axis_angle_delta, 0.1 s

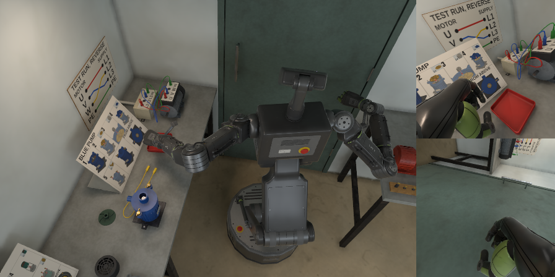R 360 -423 966, 82 -31 -48, 35 94 0, 8, tips 17 31 106, 18 64 108, 7 43 74, -10 41 66, -22 39 59. L 150 626 955, 34 -4 -94, -55 -82 -17, 10, tips 18 -29 106, 17 -65 108, 6 -43 74, -10 -40 66, -22 -39 60. Base. Camera -823 371 2220, 61 -1 -80, -5 -100 -3

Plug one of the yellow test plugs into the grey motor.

right position: -0.1 0.0 0.0; rotation: -1.00 0.03 0.01 0.1; gripper: 0.8; thumb: 0.0 0.0 0.0; index: 0.0 0.0 0.0; middle: 0.0 0.0 0.0; ring: 0.0 0.0 -0.1; little: 0.0 0.0 0.0
left position: -0.9 0.2 -0.6; rotation: 0.14 -0.48 0.86 1.1; thumb: -0.1 0.0 0.0; index: 0.0 0.0 0.0; middle: 0.0 0.0 0.1; ring: 0.0 0.0 0.0; little: 0.0 0.0 0.0
base: 0.0 0.0 0.0
